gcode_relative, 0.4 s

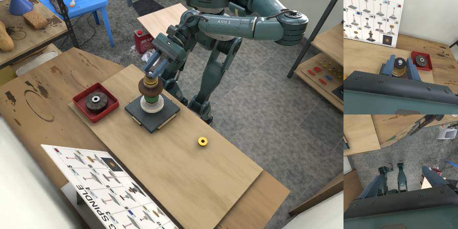R 368 -194 261, 0 0 -100, 0 -100 0, 110. L 561 165 233, 86 -8 -50, -10 -100 0, 31. Base. Camera 975 597 857, -44 -35 -83, -66 75 3

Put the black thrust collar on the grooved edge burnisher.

T2 G91 G1 X0.2 Y0.2 Z-9.9 A0.0 B0.0 C0.0 S23.1
